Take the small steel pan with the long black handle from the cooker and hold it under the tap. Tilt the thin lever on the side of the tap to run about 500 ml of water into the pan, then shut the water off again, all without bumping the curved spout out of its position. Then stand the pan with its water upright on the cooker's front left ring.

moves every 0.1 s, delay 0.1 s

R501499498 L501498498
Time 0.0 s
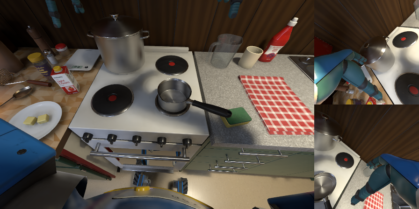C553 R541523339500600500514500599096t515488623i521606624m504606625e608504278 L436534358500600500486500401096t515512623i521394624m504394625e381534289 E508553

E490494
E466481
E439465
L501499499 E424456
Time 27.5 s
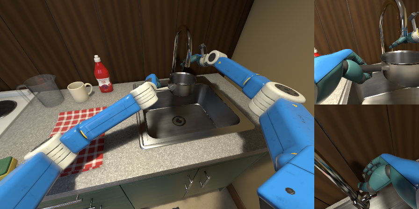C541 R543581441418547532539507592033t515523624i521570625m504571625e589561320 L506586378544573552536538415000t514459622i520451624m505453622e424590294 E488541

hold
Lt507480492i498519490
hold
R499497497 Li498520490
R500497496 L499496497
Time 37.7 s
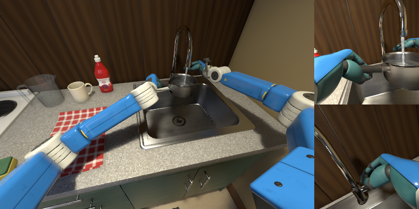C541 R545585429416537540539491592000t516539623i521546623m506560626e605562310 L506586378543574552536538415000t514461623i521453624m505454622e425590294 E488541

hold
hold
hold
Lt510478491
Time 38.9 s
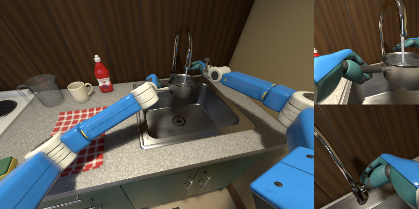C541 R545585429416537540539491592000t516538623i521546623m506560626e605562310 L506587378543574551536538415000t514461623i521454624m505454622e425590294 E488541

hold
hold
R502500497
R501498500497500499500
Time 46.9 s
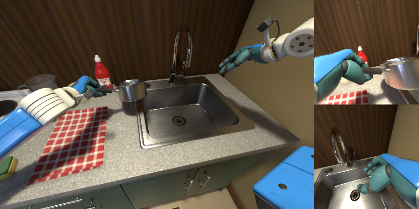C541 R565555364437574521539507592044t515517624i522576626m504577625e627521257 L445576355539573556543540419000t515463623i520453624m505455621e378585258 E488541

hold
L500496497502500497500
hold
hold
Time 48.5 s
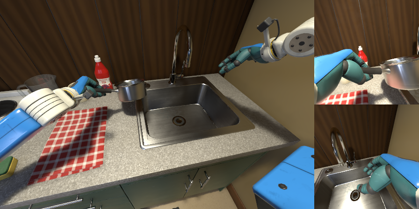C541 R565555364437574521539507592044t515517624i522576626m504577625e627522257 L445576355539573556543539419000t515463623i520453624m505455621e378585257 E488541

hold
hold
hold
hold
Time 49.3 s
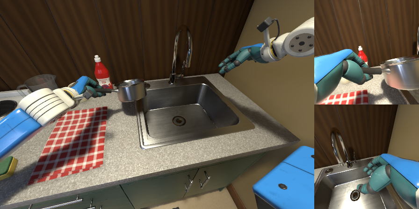C541 R565555364437574521539507592044t515517624i522576626m504577625e627522257 L445576355539573556543539419000t515463623i520453624m505455621e378585257 E488541

hold
hold
hold
hold
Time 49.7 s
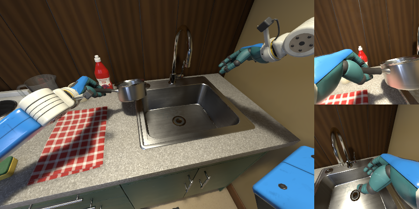C541 R565555364437574521539507592044t515517624i522576626m504577625e627522257 L445576355539573556543539419000t515463623i520453624m505455621e378585257 E488541

hold
hold
hold
hold
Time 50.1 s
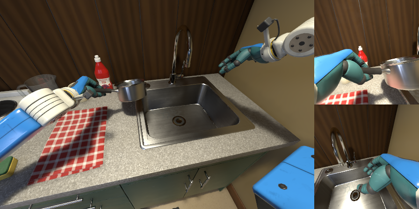C541 R565555364437574521539507592044t515517624i522576626m504577625e627522257 L445576355539573556543539419000t515463623i520453624m505455621e378585257 E488541

hold
hold
hold
hold
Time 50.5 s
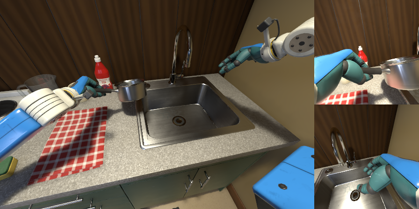C541 R565555364437574521539507592044t515517624i522576626m504577625e627522257 L445576355539573556543539419000t515463623i520453624m505455621e378585257 E488541

hold
hold
hold
hold
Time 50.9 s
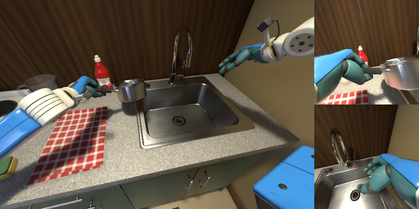C541 R565555364437574521539507592044t515517624i522576626m504577625e627522257 L445576355539573556543539419000t515463623i520453624m505455621e378585257 E488541

hold
hold
Lt508475490i499516492
hold
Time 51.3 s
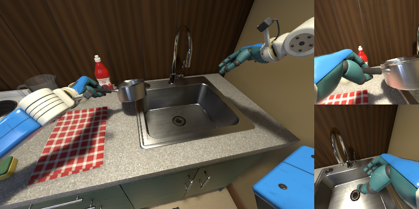C541 R565555364437574521539507592044t515517624i522576626m504577625e627522257 L445576355539573556543539419000t515463623i520453624m505455621e378585257 E488541

hold
hold
hold
hold
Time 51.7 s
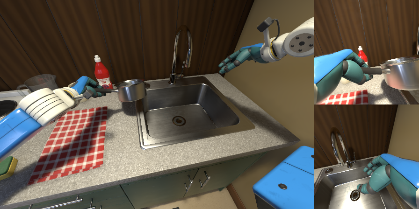C541 R565555364437574521539507592044t515517624i522576626m504577625e627522257 L445576355539573556543539419000t515462623i521452624m505455621e378585257 E488541

hold
hold
hold
hold
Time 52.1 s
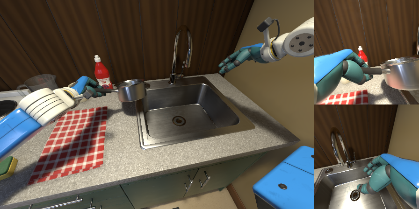C541 R565555364437574521539507592044t515517624i522576626m504577625e627522257 L445576355539573556543539419000t515462623i521452624m505455621e378585257 E488541

hold
hold
hold
hold
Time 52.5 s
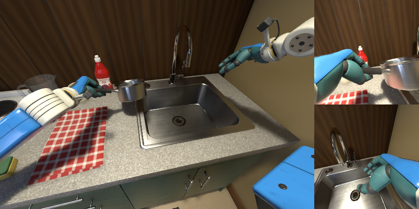C541 R565555364437574521539507592044t515517624i522576626m504577625e627522257 L445576355539573556543539419000t515462623i521452624m505455621e378585257 E488541

hold
hold
hold
hold
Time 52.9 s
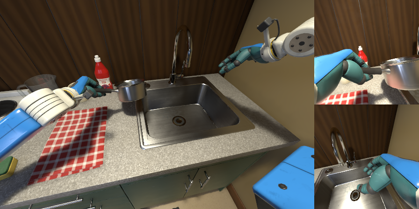C541 R565555364437574521539507592044t515517624i522576626m504577625e627522257 L445576355539573556543539419000t515462623i521452624m505455621e378585257 E488541

hold
hold
hold
hold
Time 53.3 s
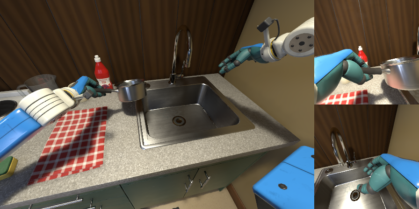C541 R565555364437574521539507592044t515517624i522576626m504577625e627522257 L445576355539573556543539419000t515462623i521452624m505455621e378585257 E488541

hold
hold
hold
hold
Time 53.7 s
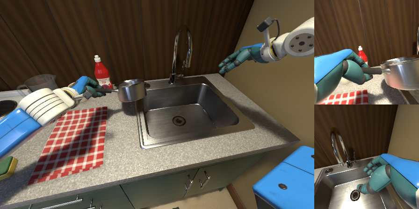C541 R565555364437574521539507592044t515517624i522576626m504577625e627522257 L445576355539573556543539419000t515462623i521452624m505455621e378585257 E488541

hold
hold
hold
hold
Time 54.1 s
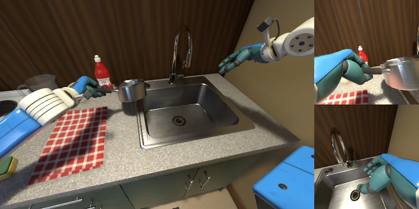C541 R565555364437574521539507592044t515517624i522576626m504577625e627522257 L445576355539573556543539419000t515462623i521452624m505455621e378585257 E488541

hold
hold
hold
hold
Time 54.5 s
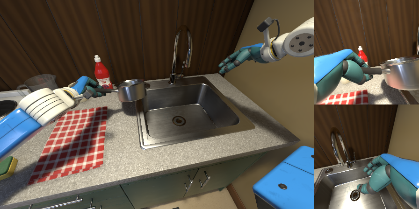C541 R565555364437574521539507592044t515517624i522576626m504577625e627522257 L445576355539573556543539419000t515462623i521452624m505455621e378585257 E488541

hold
hold
hold
hold
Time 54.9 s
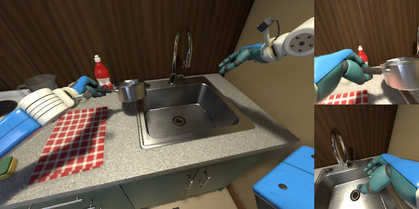C541 R565555364437574521539507592044t515517624i522576626m504577625e627522257 L445576355539573556543539419000t515462623i521452624m505455621e378585257 E488541

hold
hold
Lt509474490
hold
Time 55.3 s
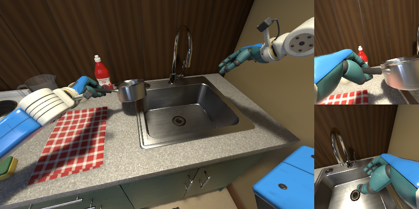C541 R565555364437574521539507592044t515517624i522576626m504577625e627522257 L445576355539573556543539419000t515462623i521452624m505455621e378585257 E488541

hold
hold
hold
hold
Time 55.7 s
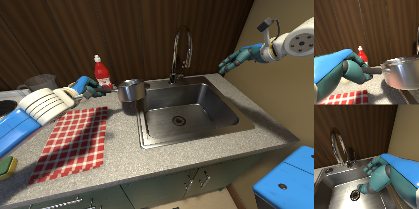C541 R565555364437574521539507592044t515517624i522576626m504577625e627522257 L445576355539573556543539419000t515462624i521452624m505455621e378585257 E488541

L499495498502500497500
L500495497503500497500
L500495496504500497500
L501495496504500498500
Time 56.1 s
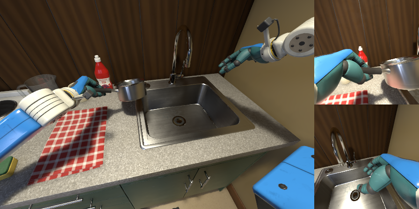C541 R565555364437574521539507592044t515517624i522576626m504577625e627522257 L445576355539572557543540419000t515462624i521452624m505455621e378585257 E488541

L500494496505500499500
L501494495505500499500
L501494495506500499500
L501493495506500500500
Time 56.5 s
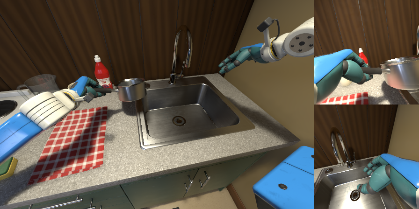C541 R565555364437574521539507592044t515517624i522576626m504577625e627522257 L445575354538571560542545421000t515462624i521452624m505455621e378586256 E488541

L501493494507500500500
L501493494508501500500
L502493494508501500500
L501493494507500500500e500502496
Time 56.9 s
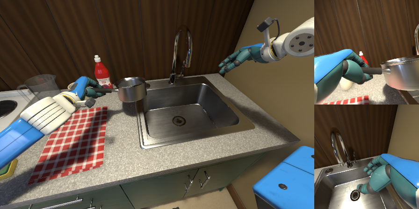C541 R565555364437574521539507592044t515517624i522576626m504577625e627522257 L445574354536567565540552424000t515462624i521452624m505455621e378588255 E488541

L502493494507500500500e500502496
L501494494507500500500e501504495
L501494494507500500500e502506495
L501495494507500500500e502507495
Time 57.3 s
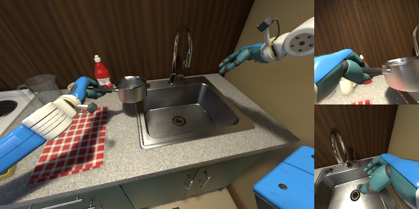C541 R565555364437574521539507592044t515517624i522576626m504577625e627522257 L446573352533564570537559429000t514462624i521452624m505455621e377588253 E488541

L501494494507500499500e504508496
L501495495506500499500t510474488i498515492e503508496
L501494496505501499500e503506497
L501495496504501498500e503506497
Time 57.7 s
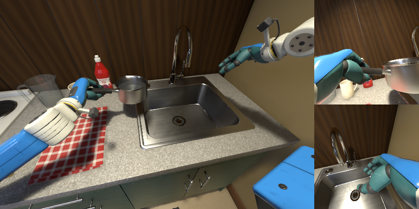C541 R565555364437574521539507592044t515517624i522576626m504577625e627522257 L447572352531560574535565433000t514462623i521453624m505455621e378590252 E488541

L500495496503500498500t510474489i497515492e503506498
L500496496503500498500e503506498
Le503505499
hold
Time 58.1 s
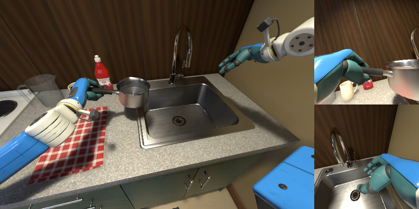C541 R565555364437574521539507592044t515517624i522576626m504577625e627521257 L447571351530558575534567434000t514462623i522454623m505455621e378591251 E488541

hold
hold
hold
Lt511474489
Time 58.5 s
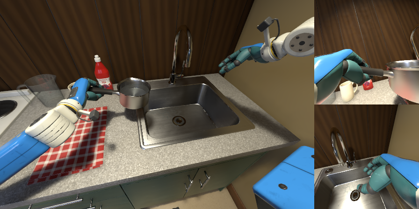C541 R565554364437574521539507592044t515517624i522576626m504577625e627522257 L447571351530558576534568435000t514462623i522454623m505455621e378591251 E488541

hold
L499496497500500496500
hold
hold
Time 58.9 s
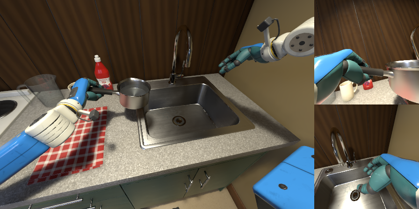C541 R565554364437574521539507592044t515517624i522576626m504577625e627522257 L447571351531558575534567434000t514462623i522454623m505455621e378591251 E488541

hold
hold
hold
hold
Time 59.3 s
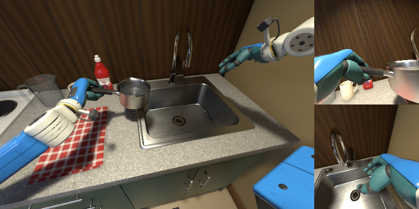C541 R565554364437574521539507592044t515517624i522576626m504577625e627522257 L447571351531559575534567434000t514462623i522454623m505455621e378591251 E488541

hold
Lt512473488
hold
hold
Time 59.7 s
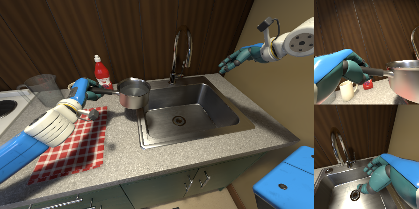C541 R565554364437574521539507592044t515517624i522576626m504577625e627522257 L447571351531559575534567434000t514462623i522454623m505455621e378591251 E488541

hold
hold
hold
hold
